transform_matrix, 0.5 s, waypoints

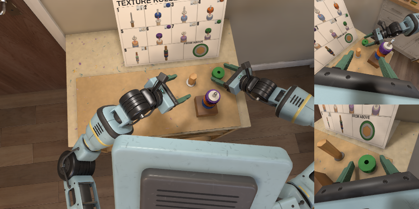R 588 -370 40, 72 38 -58, 46 -89 -1, 75. L 535 -151 218, 19 -80 -57, -97 -23 -1, 75. Base. Camera 312 7 1030, 23 -7 -97, -33 -95 0
right matrix: 0.516 0.463 0.721 0.588 0.263 -0.886 0.381 -0.370 0.815 -0.007 -0.580 0.040; gripper: 0.075
left matrix: 0.129 -0.972 0.194 0.535 -0.557 -0.233 -0.797 -0.151 0.820 -0.006 -0.572 0.218; gripper: 0.075
base: 0.000 0.000 0.000

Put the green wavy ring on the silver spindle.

right matrix: 0.513 0.467 0.720 0.592 0.267 -0.884 0.384 -0.368 0.816 -0.005 -0.578 0.033
left matrix: 0.125 -0.973 0.194 0.535 -0.557 -0.231 -0.798 -0.151 0.821 -0.008 -0.571 0.218
